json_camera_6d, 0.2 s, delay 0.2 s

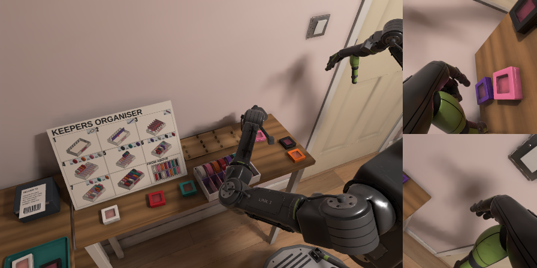R 544 -234 1032, 1 73 69, -54 -58 61, 96, tips 15 -12 123, 21 106 124, 4 106 125, -13 107 122, -28 104 102. L 221 -43 1165, -27 28 92, -74 55 -38, 45, tips 15 -5 124, 15 -88 126, 7 -43 74, -10 -40 66, -21 -39 59. Base. Camera 1621, -1 -73 -69
{"right": {"position": [0.544, -0.234, 1.032], "rotation": [-0.842, 0.374, -0.388, -0.539, -0.576, 0.615], "gripper": 0.096, "thumb": [0.015, -0.012, 0.123], "index": [0.021, 0.106, 0.124], "middle": [0.004, 0.106, 0.125], "ring": [-0.013, 0.107, 0.122], "little": [-0.028, 0.104, 0.102]}, "left": {"position": [0.221, -0.043, 1.165], "rotation": [0.611, 0.789, -0.063, -0.745, 0.546, -0.385], "gripper": 0.045, "thumb": [0.015, -0.005, 0.124], "index": [0.015, -0.088, 0.126], "middle": [0.007, -0.043, 0.074], "ring": [-0.010, -0.040, 0.066], "little": [-0.021, -0.039, 0.059]}, "base": [0.000, 0.000, 0.000]}

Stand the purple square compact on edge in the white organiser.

{"right": {"position": [0.544, -0.234, 1.032], "rotation": [-0.842, 0.374, -0.388, -0.539, -0.576, 0.614], "gripper": 0.096, "thumb": [0.015, -0.012, 0.123], "index": [0.021, 0.106, 0.124], "middle": [0.004, 0.106, 0.125], "ring": [-0.013, 0.107, 0.122], "little": [-0.028, 0.104, 0.102]}, "left": {"position": [0.241, -0.060, 1.196], "rotation": [0.374, 0.927, 0.005, -0.875, 0.355, -0.328], "gripper": 0.045, "thumb": [0.015, -0.005, 0.124], "index": [0.015, -0.088, 0.126], "middle": [0.007, -0.043, 0.074], "ring": [-0.010, -0.040, 0.066], "little": [-0.021, -0.039, 0.059]}, "base": [0.000, 0.000, 0.000]}
